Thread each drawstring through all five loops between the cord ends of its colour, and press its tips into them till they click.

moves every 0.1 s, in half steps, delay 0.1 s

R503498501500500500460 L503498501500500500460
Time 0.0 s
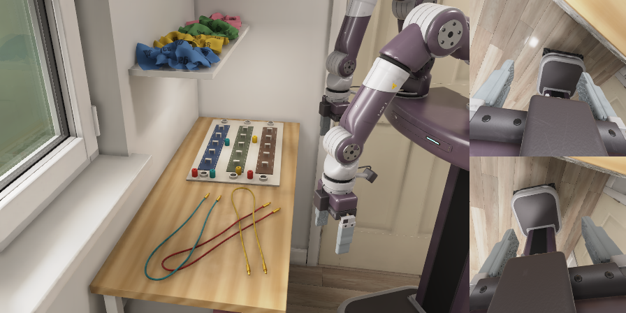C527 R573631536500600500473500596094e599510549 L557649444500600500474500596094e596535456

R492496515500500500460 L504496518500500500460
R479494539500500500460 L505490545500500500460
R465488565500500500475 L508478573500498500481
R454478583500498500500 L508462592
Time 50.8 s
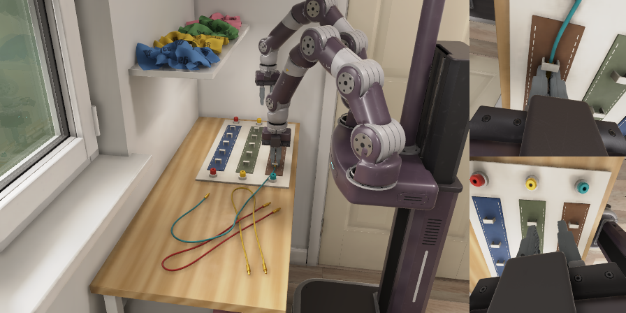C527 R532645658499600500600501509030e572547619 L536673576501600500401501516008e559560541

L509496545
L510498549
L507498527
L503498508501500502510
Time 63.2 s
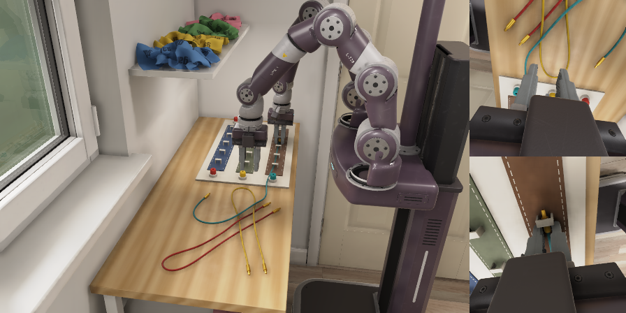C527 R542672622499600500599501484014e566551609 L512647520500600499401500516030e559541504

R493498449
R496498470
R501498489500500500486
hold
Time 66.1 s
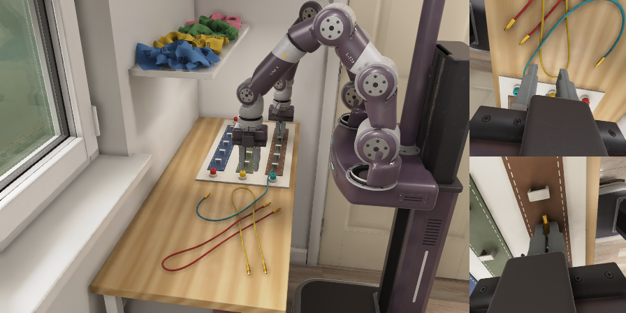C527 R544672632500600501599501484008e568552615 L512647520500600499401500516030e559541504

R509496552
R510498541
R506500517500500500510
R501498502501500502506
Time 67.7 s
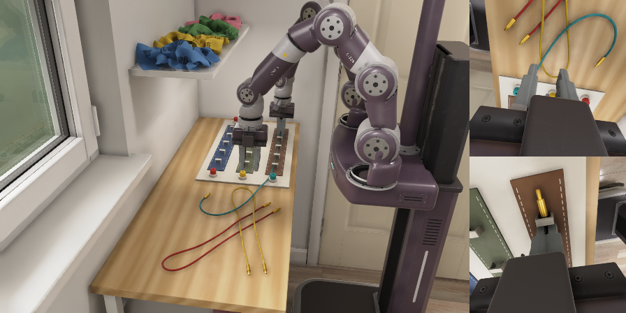C527 R545672640499600501599501484009e569553619 L512647520500600499401500516030e559541504

R502498493
R497498467
R493498448
R496500457
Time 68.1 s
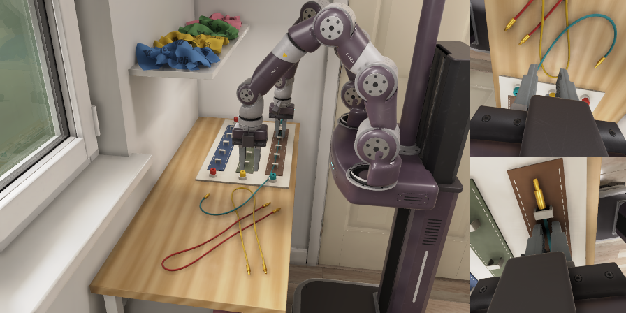C527 R544672636499600501599501484014e569552618 L512647520500600499401500516030e559541504

R499500479500500500486
R500498494
R501498502
R505496521
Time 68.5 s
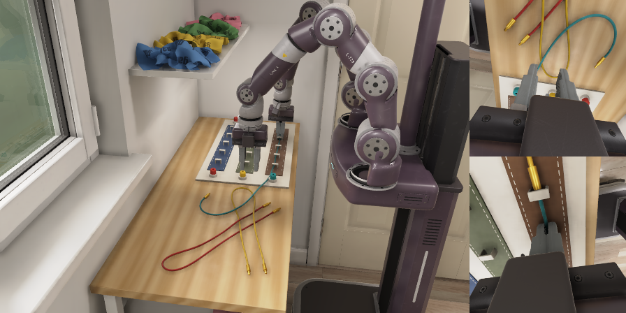C527 R544672632500600501599501484004e568552615 L512647520500600499401500516030e559541504

R509496539
R509498533
R505500515500500500526
hold
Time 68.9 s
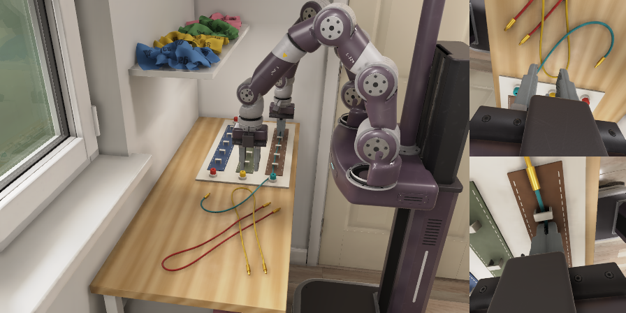C527 R545672638499600500599501484006e569552618 L512647520500600499401500516030e559541504

hold
hold
R503496501
R504494518
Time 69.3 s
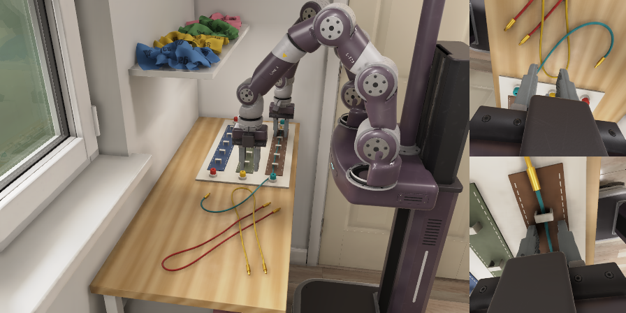C527 R545672639499600501599501484030e569553618 L512647520500600499401500516030e559541504

R506492532
R506494523
hold
hold
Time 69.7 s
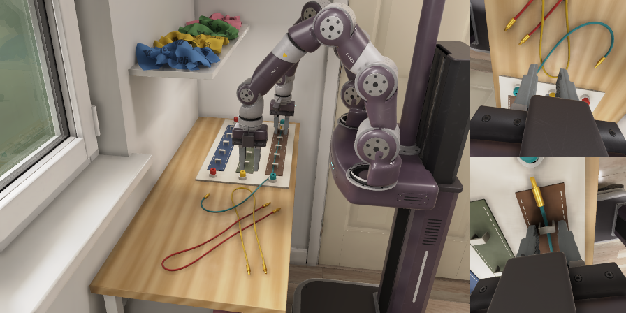C527 R546671644499600500599501484030e570553621 L512647520500600499401500516030e559541504

hold
R502498499
R502494499502498499500
R503476501502492499500
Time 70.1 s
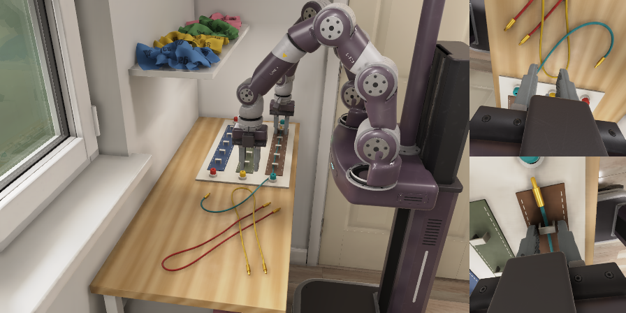C527 R546671644499600501599501484030e570553621 L512647520500600499401500516030e559541504

R501460502504480499500
R503466503511454496500
R504482505518430492500
R502492506519420487500
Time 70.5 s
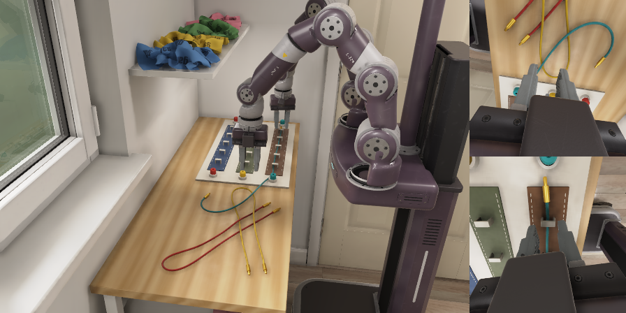C527 R546665645501600507600499510030e573549617 L512647520500600499401500516030e559541504

R502494506518418483500
R502496506517418482500
R502496506516420480500
R503496508516420473500
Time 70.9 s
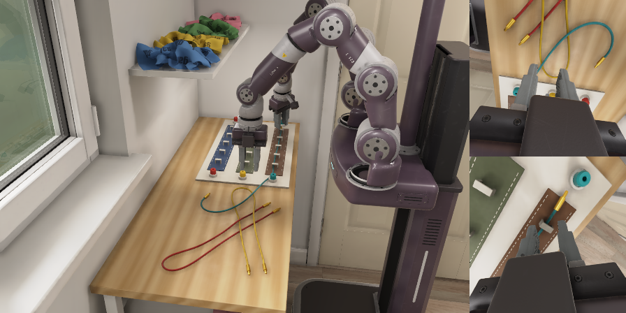C527 R546664646504597523574482565030e572548613 L512647520500600499401501516030e559541504

R503498509516420471500
R503500509514422468500
R503498509514424466500
R503498509513424464500
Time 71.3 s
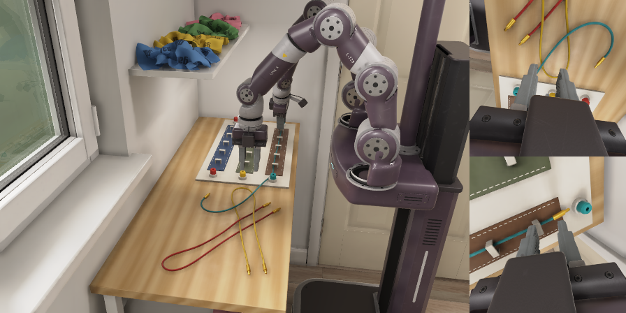C527 R546664648508592538517461591030e570550609 L512647520500600499401500516030e559541504

R504500511514426459500
R504500511513428458500
R504500511512430456500
R506500513511432452500
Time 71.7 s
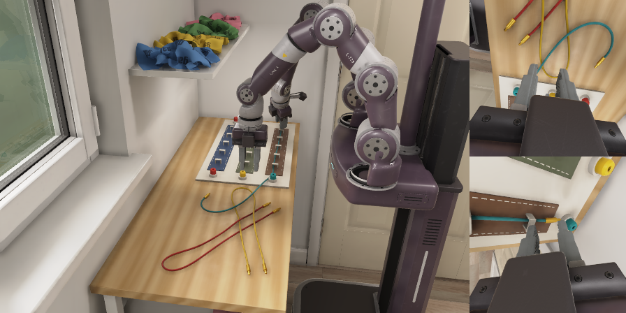C527 R547664651510585552454458578030e567552608 L512647520500600499401500516030e559541504

R505502515510432448500
R504504518511434446500
R504500518511440446500
R505498515507454458500
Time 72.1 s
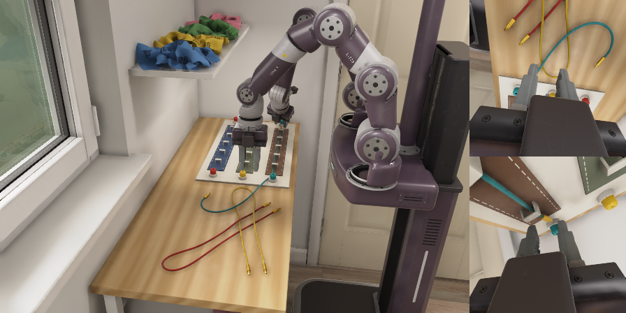C527 R547665655513575565410482539030e561556607 L512647520500600499401500516030e559541504

R504498511505470471500
R504498505504486486500
hold
R502498499500500500500
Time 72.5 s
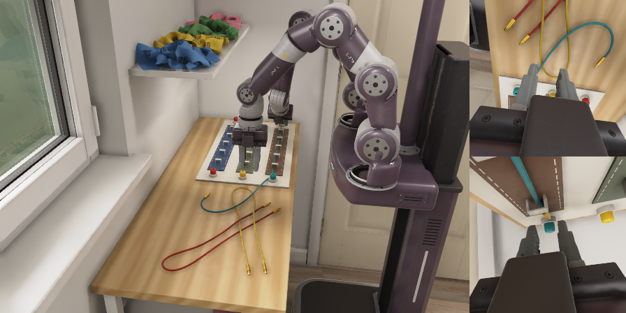C527 R548665657513570570402499520030e558559608 L512647520500600499401500516030e559541504

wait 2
R502508499500500500492
R502518499500502500500e484514508
R500518500e484516508
R500516500501500502497e489514506
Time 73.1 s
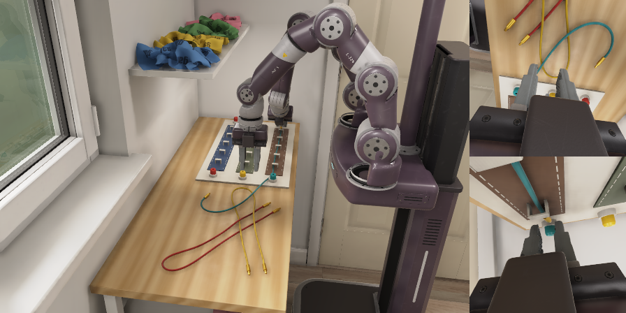C527 R548667657514570570402499521022e556560609 L512647520500600499401500516030e559541504

R502510499e495510504
R503502497500500500481e498504501
Re500502500
hold
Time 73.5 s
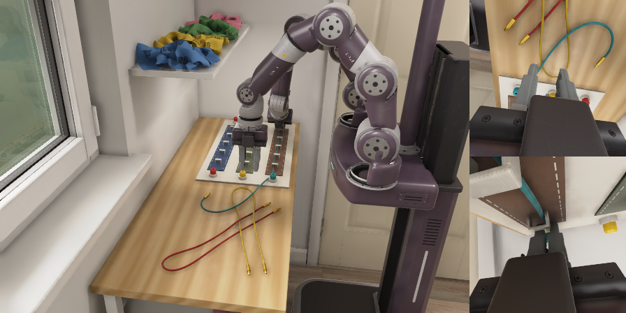C527 R547670657514570570402499521008e555562610 L512647520500600499401500516030e559541504

R500498500
R502494499
R506474500
R511448502501502502500
R523418505501512510500
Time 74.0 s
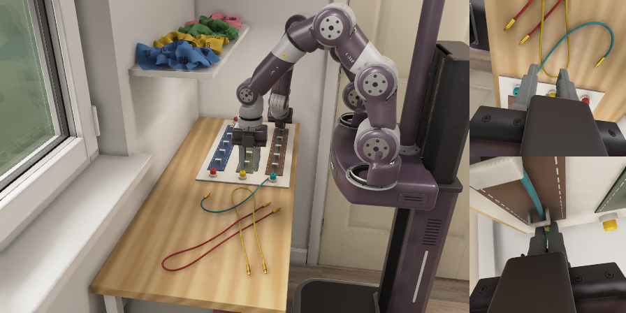C527 R548667657514570570402499520008e556560609 L512647520500600499401501516030e559541504

R534396507505522521500
R542388511510540535500
R543392515512556549500
R539404514513566557500
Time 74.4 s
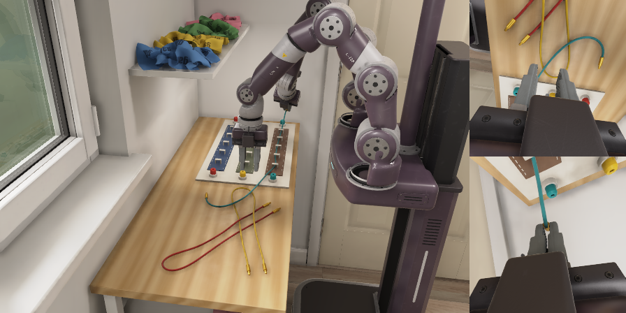C527 R554647659514570570409482536008e573544604 L512647520500600499401501516030e559541504

R534418514516570560500
R530432513517570562500
R523446513517568562500e537480483 Le500502500
R515462512516568560500
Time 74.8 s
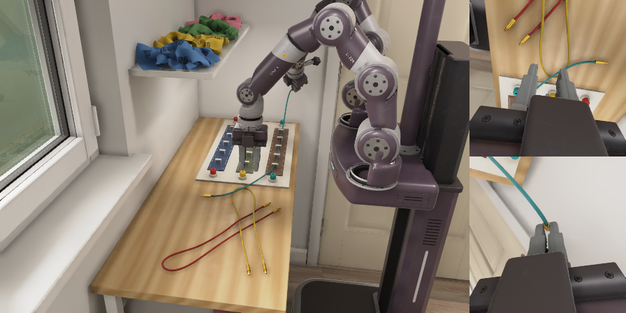C527 R562628662516571569454443568008e590536596 L512647520500600499401501516030e559541504

R510476509516568560500
R503488508519568561500
R496498508519568561500
R492512507519568561500
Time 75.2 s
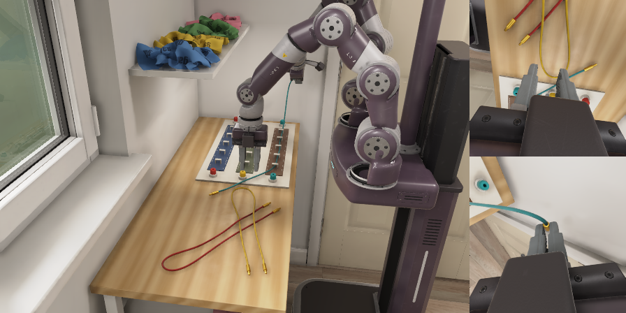C527 R564623664518570569523429567008e593535595 L512647520500600499401501516030e559541504

R487524504519568561500
R480538503519566561500
R473552503519566561500
R468568500521566563500
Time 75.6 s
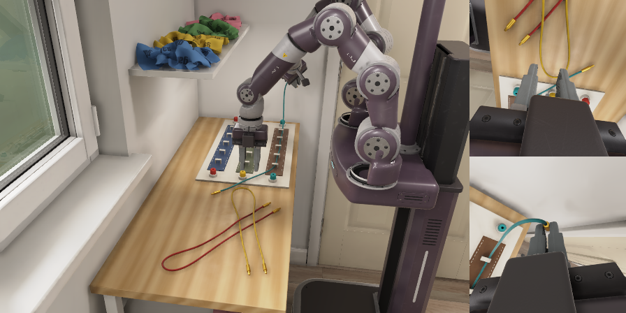C527 R561628666521570568580447530008e588539599 L512647520500600499401500516030e559541504

R463582498521566561500
R463596496519560555500
R465602497516550547500
R477584495510528528500
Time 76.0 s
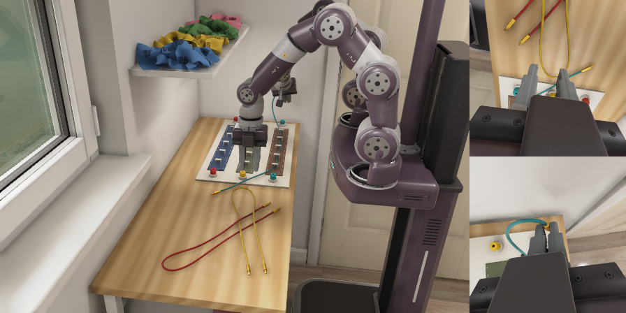C527 R553646666524570567597488479008e574551605 L512647520500600499401500516030e559541504

R490554495504508511500
R499526496
hold
hold
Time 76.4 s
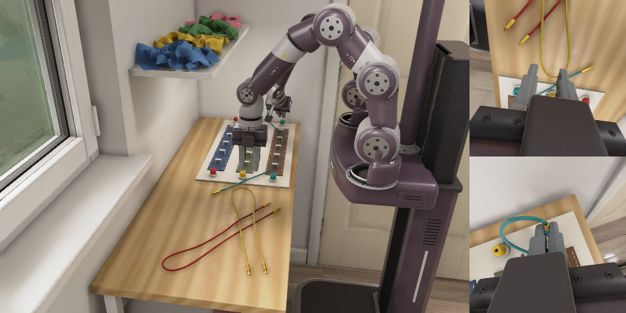C527 R549660666523570567594502466008e567561608 L512647520500600499401500516030e559541504

hold
hold
R501504497497500499500
R501508497
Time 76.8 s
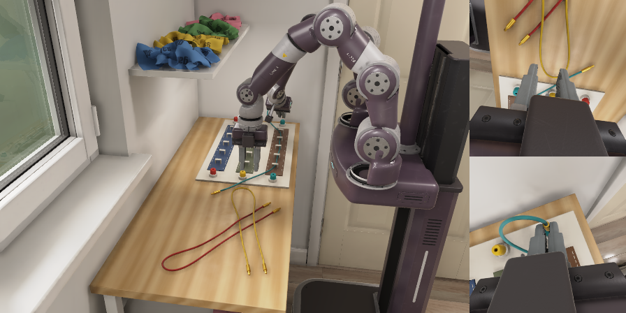C527 R549660666523570567594502467008e567561608 L512647520500600499401500516030e559541504

R502508499
R502506499500498500500
R501504497
R501504497
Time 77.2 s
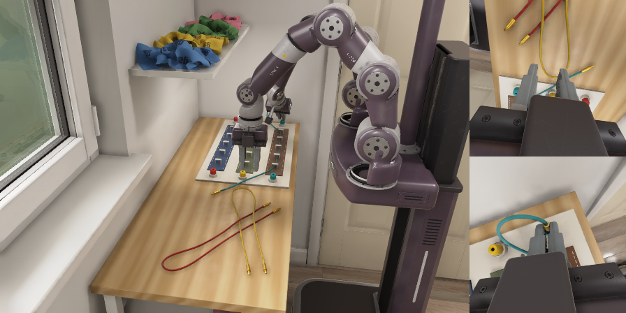C527 R549662666523571566594500467008e566562609 L512647520500600499401500516030e559541504

hold
R502502499
hold
hold
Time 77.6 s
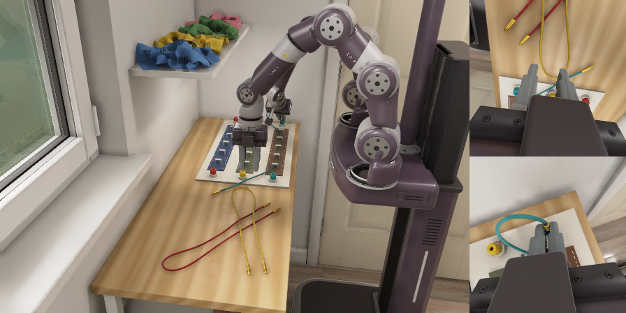C527 R549663665523571567594500467008e566563609 L512647520500600499401500516030e559541504

R504506499
R504510499
R504512499498500501500
R504516499
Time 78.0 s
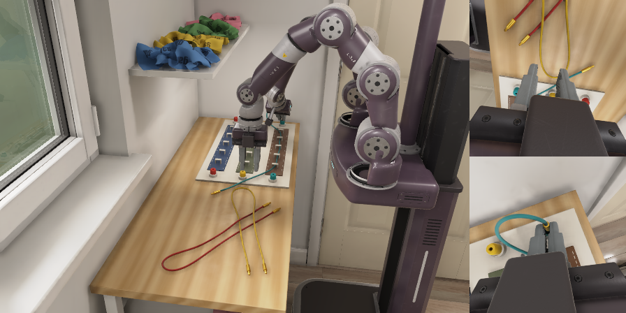C527 R549663665523571567594501467008e566563609 L512647520500600499401500516030e559541504

R504518499
R506518498
R506516500
R504514501
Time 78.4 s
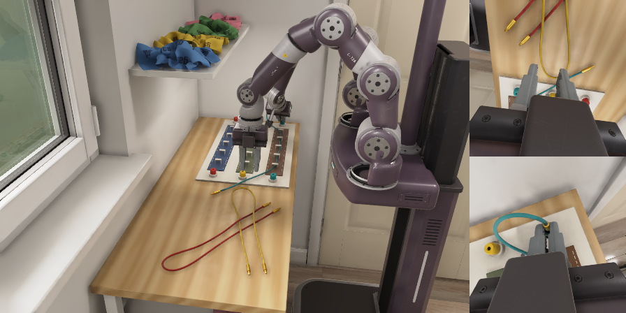C527 R549664665523570568595501467008e565564609 L512647520500600499401500516030e559541504

hold
hold
R504506499
R502500499
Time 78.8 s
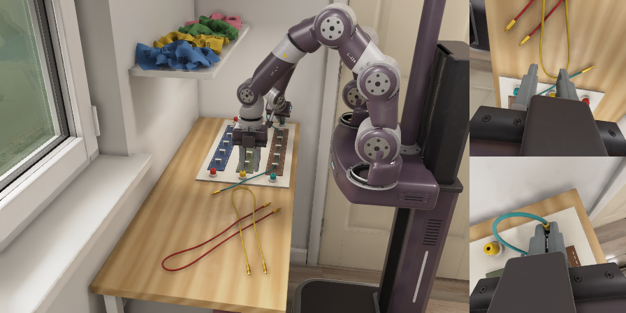C527 R549665665523570568594501467008e565565610 L512647520500600499401500516030e559541504

R502494499
R502492499
R502496499
R502502499500500500516
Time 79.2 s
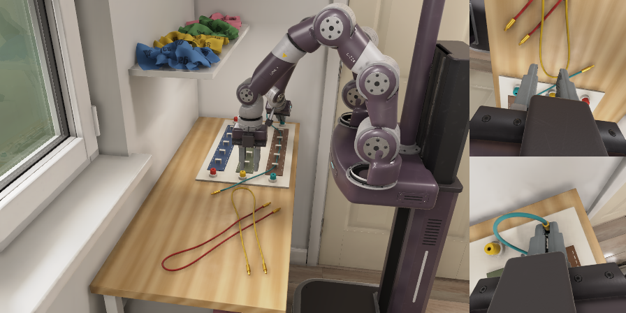C527 R549664665523571566594500467008e566563609 L512647520500600499401501516030e559541504

R502504499
hold
hold
hold
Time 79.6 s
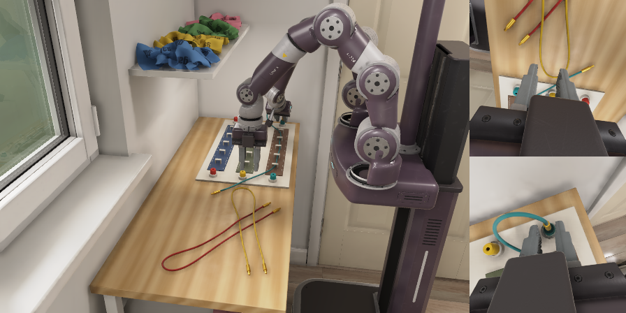C527 R549665666523571566594500467024e565564610 L512647520500600499401500516030e559541504

hold
R502492499487500504500
R502484499472500510500
R504480501461502515500
R503476503455502517500
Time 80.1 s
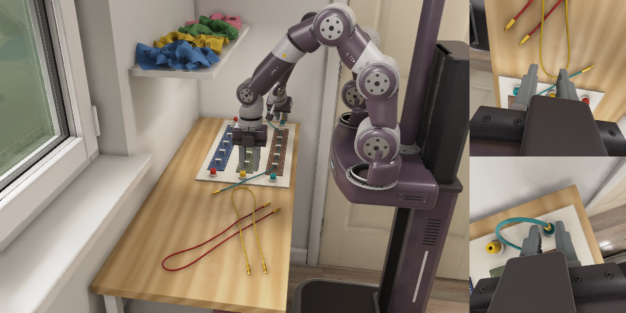C527 R549663665519581555594500467024e568560611 L512647520500600499401501516030e559541504

R502478506463500515500
R502482506474500511495
R503490501487500506500
R502496499496500501481
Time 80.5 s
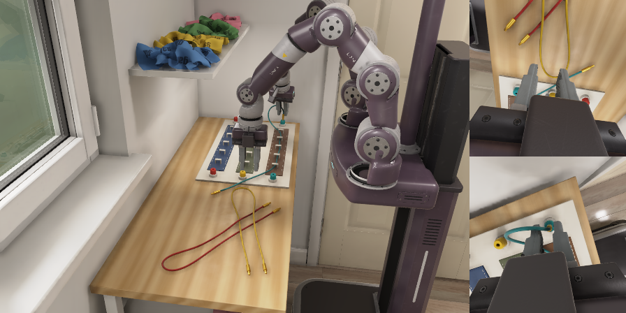C527 R550659667511594533594501467019e574551617 L512647520500600499401501516030e559541504

R501498497
hold
R501500497
hold
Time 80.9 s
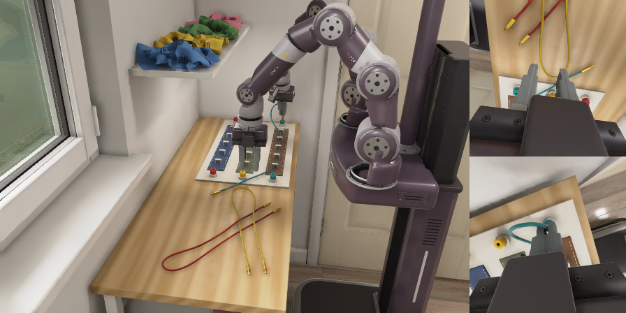C527 R550659667511594533594501467004e574551618 L512647520500600499401500516030e559541504

R502500499
hold
hold
R501508497
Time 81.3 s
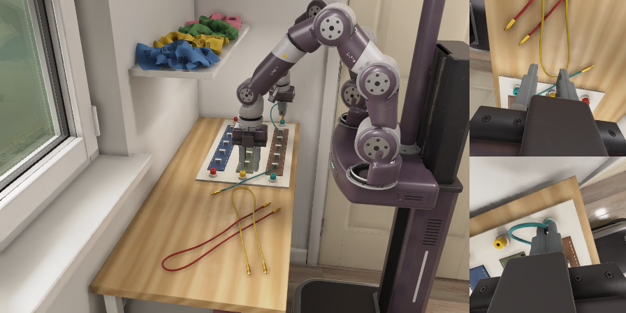C527 R550659667511594533594501467004e574551618 L512647520500600499401500516030e559541504

R503516497
R503518497
R505520496
R506522498
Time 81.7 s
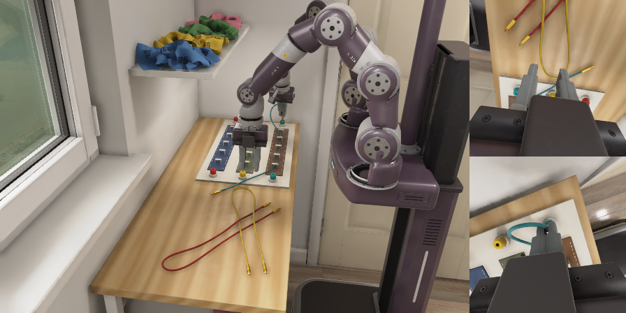C527 R549660666511593534594501467004e573552618 L512647520500600499401500516030e559541504

R506522498
hold
hold
hold
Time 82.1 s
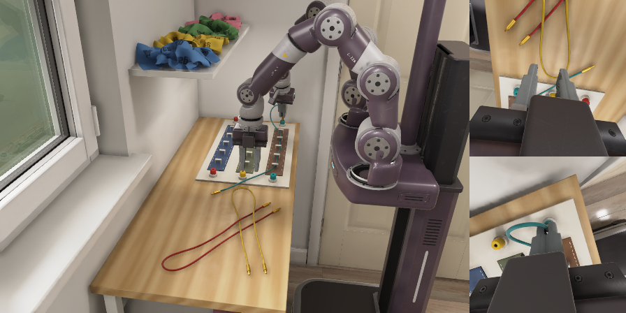C527 R550661666511593534594501467004e573552618 L512647520500600499401500516030e559541504

hold
R503516497
R506516498
R506514500
R504514501
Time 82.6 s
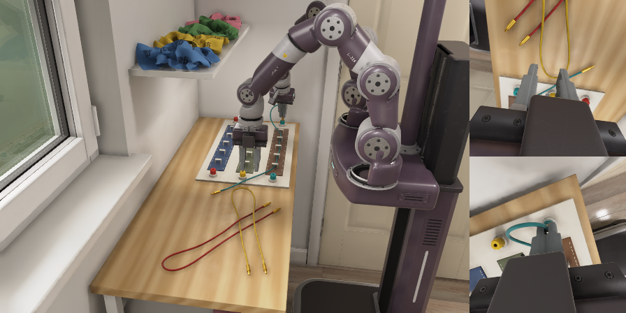C527 R550661666510593534594501467004e573552618 L512647520500600499401500516030e559541504

R503514501
R501508502
R500502500
R502498499
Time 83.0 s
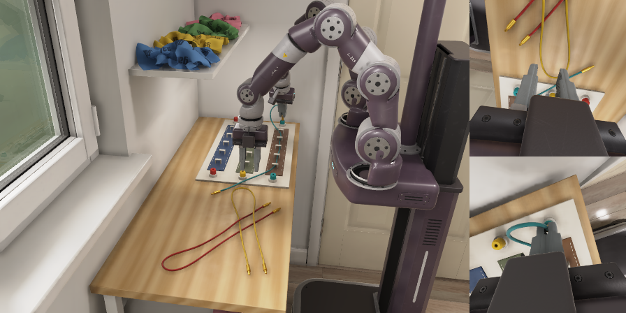C527 R550661667511594533594501467004e573552618 L512647520500600499401500516030e559541504

R502498499498500501520
R500498500
hold
R502498499
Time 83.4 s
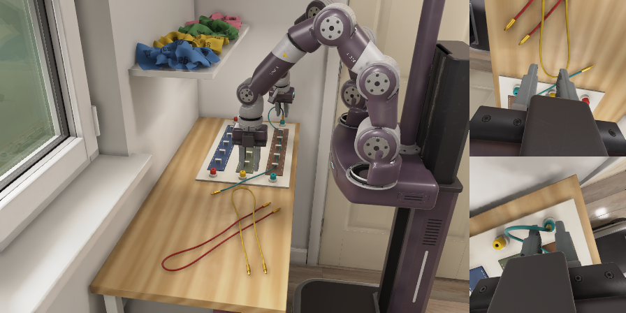C527 R549660667511594532594501467024e574552618 L512647520500600499401500516030e559541504

R503496497 L502500499501504502500
R500488494 L494500502497520505500
R499476490 L487500504494540506500
R497456486 L482502508492560507500
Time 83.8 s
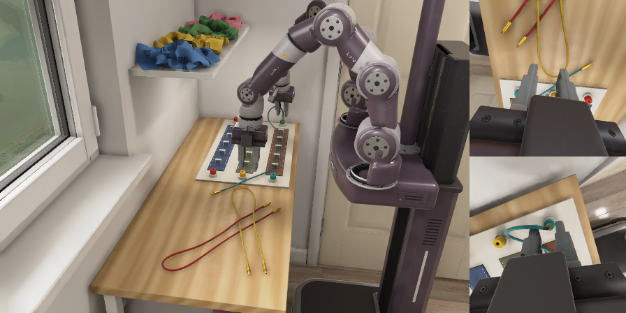C527 R549659666511594532594501467024e574551618 L510647521498600498404499526030e559541505

R496442482 L480504509488572508500
R497436486 L480504509486578509500
R497432492500500500506 L480506509485578507500
R492422488 L480508509483578506500
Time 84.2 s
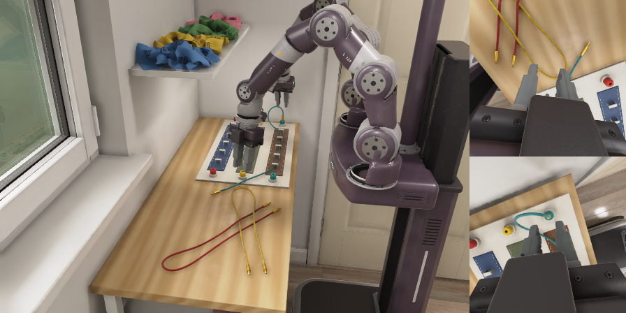C527 R548646663510594533594501467027e578545612 L506648523489599492432499574030e558543508

R486414477 L482508508479578507500
R483434468 L481508506479576505500
R483462468 L484508508475576502500
R489484480 L482508508473576503500
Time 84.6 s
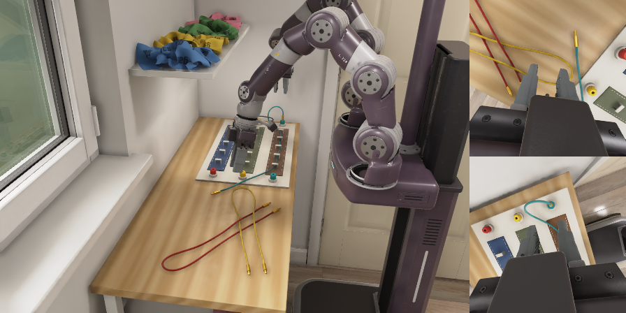C527 R545631658510594533594501467030e584539604 L501650525480597485486512598030e556544511

R497494492 L482510508473576501500
R501498497500500500500 L484510508470574500500
L485510507468572498500
L485510507467572496500
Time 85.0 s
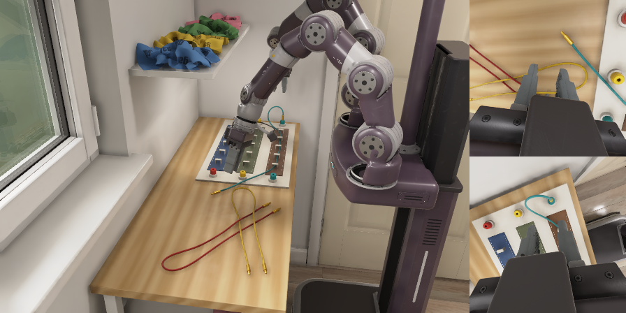C527 R544630656510594533594501467030e584538603 L497653527470593479542533585030e555547515

L483512506465570495500
L483512506463570496500
L485512507462570494500
L485512507459566493500
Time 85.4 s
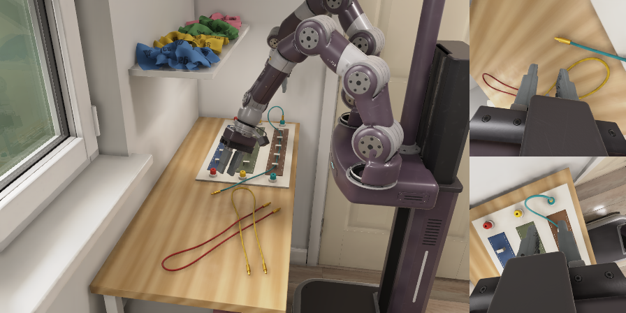C527 R544630656511594533594501467030e584538603 L493656529461588473579547539030e552550520

L485514507457566491500
L487516504456566489500
L487516506456564489500
L487518506454562488500
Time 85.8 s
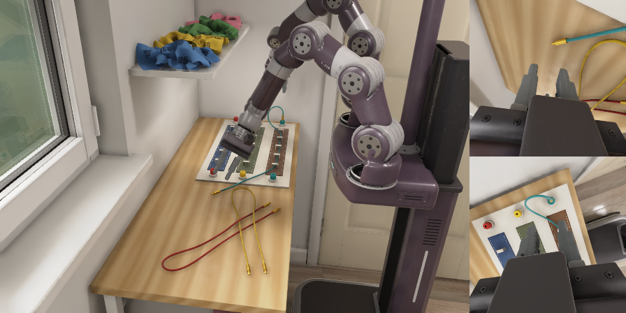C527 R544630656510594533594501467030e584538603 L490660531453582467588543479030e550555525

L487520504451562487500
L489524504449560488500
L491526503451556487500
L494526502463542489500
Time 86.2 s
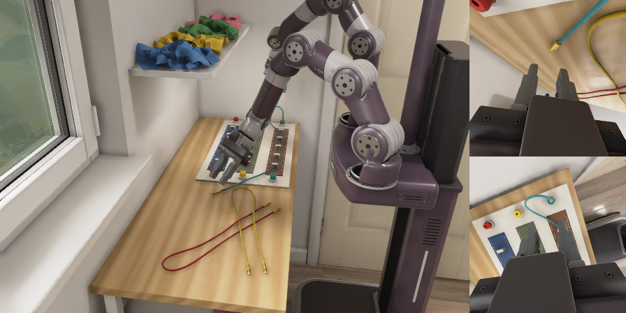C527 R544630656510594533594501467030e584538603 L486665532444574462569515429030e547561531

L498522501477526493500
L502512499489512498500
hold
L501498497500500500500
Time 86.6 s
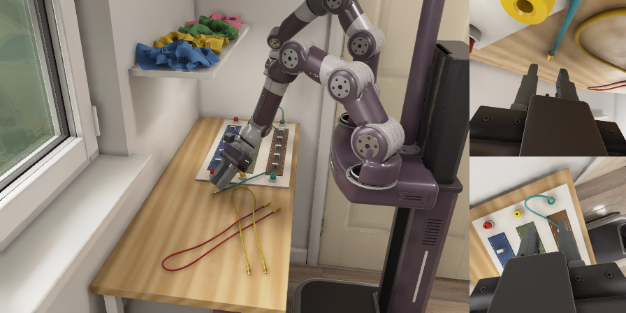C527 R544630656510594533594501467030e584538603 L486669532441571460556500417030e545567535

hold
hold
L502510499501500502492
L504522501
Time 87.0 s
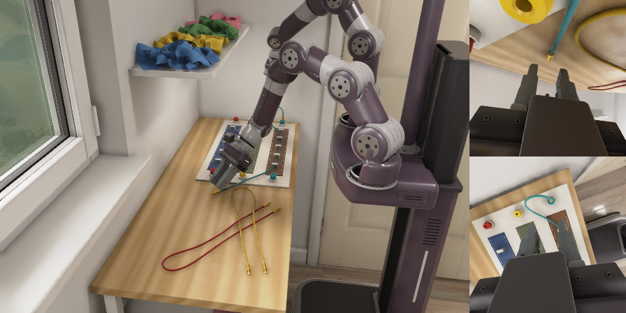C527 R544630656510594533594501467030e584538603 L486669532441571460556500417030e545567535

L504522501500498500500
L502518499502498499497
L502512499
L501506497500500500500
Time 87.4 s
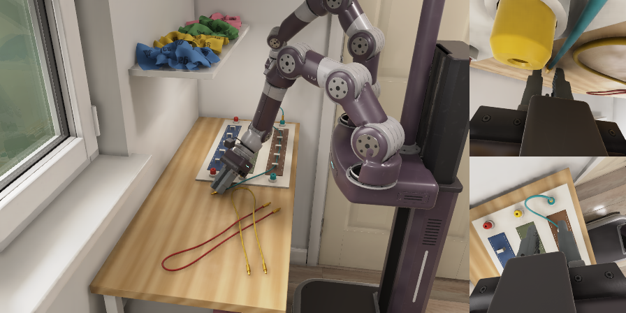C527 R544630656510594533594501467030e584538603 L486674533442571460556500417019e543570536

hold
hold
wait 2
L501502497
L501500497502500499481
